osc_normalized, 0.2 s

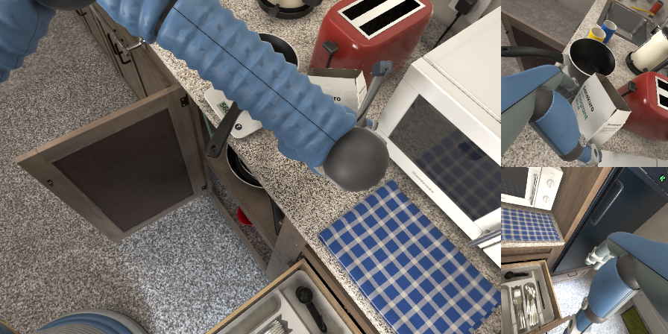R 590 111 700, 0 0 -100, 100 0 0, 154, tips 26 -17 196, 37 167 199, 7 168 200, -22 168 194. L 697 702 596, 51 55 -66, 86 -28 42, 109, tips 26 -5 198, 42 -140 200, 11 -140 200, -18 -68 90. Camera 571 256 1237, -4 43 -90, 99 15 3

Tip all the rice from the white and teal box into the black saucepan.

[0.000, 0.000, 0.000, 0.000, 0.000, 0.000, -1.00, 0.000, 0.000, 0.000, 0.000, 0.000, 0.000, 0.000, 0.000, 0.000, 0.000, 0.000, 0.000, -0.068, 0.015, 0.053, -0.160, -0.075, 0.134, -0.23, 0.000, 0.000, 0.000, 0.000, 0.000, 0.000, 0.000, 0.000, 0.000, 0.000, 0.000, 0.000]
